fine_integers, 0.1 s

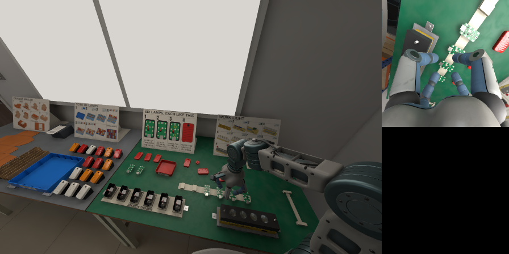R 388 50 110, -1 0 -100, 95 -30 -1, 51, tips 0 -35 157, 35 0 157, 0 35 157, -35 0 157. Base. Camera 27 177 711, 81 13 -57, 15 -99 0
38839,4976,10989,-25274,-18553,64,5072,0,-3495,15680,3492,0,15669,0,3477,15691,-3497,0,15685,0,0,0

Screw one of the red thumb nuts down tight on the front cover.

43105,8262,10187,-23047,-21318,-38,4231,0,-3039,15590,2803,0,15484,0,2738,15506,-2758,0,15501,-5,10,0
